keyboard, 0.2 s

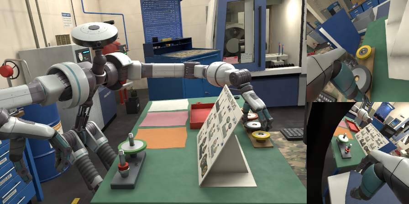R -328 319 581, 0 100 -1, 80 1 60, 58, tips 21 18 154, 30 97 155, 6 97 155. L 448 504 1147, 0 100 0, -44 0 90, 102, tips 22 6 153, 30 -116 155, 6 -117 154. Base. Camera 546, -3 28 96, 99 11 0

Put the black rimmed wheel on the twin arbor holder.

L> x4 index 0 3 0 middle 0 3 0
